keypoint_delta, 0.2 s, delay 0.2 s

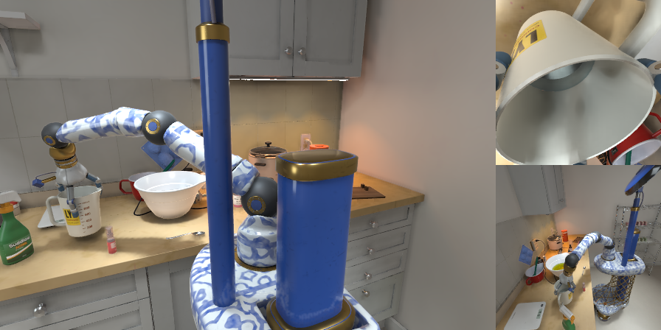R -587 345 875, -9 94 33, -26 -35 90, 112, tips 0 -72 147, 52 30 147, -52 31 147. Base. Camera 497, 0 25 97, 100 1 0

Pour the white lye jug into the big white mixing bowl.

R515442511497494513503505485t500528501i469482496m531482496 B500500500
